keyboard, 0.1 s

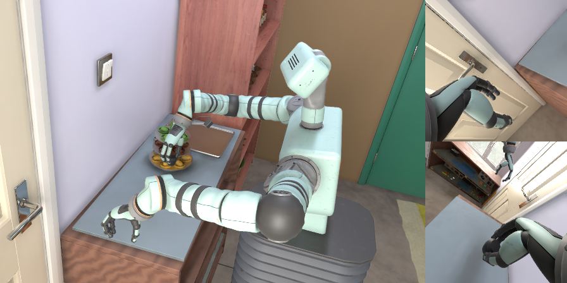R -43 765 1181, 0 100 0, -59 0 -81, 27, tips 13 19 104, 17 58 105, 3 59 105. L -135 752 789, 0 100 0, 95 0 -30, 45, tips 13 -10 105, 18 -68 106, 3 -68 106. Base. Camera 948, 6 50 86, 99 -12 0

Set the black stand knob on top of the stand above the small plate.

R> a1 r6 w21 q4 x15
